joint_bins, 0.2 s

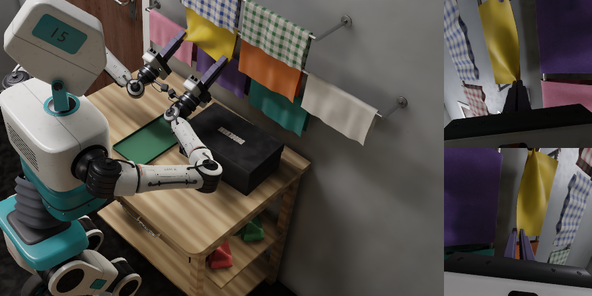R joints 73 23 -88 97 -48 -73 13, 656 -42 321, 87 8 48, -48 -4 88, 8. L joints 99 31 -122 108 -31 -95 29, 636 161 324, 87 9 49, 49 5 -87, 3. Torso joints 279. Base. Camera -470 -1209 1480, 50 51 -70, 75 -65 7

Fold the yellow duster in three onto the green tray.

127 127 128 123 125 129 132 79 128 128 128 127 127 128 129 10 128 128 128 128
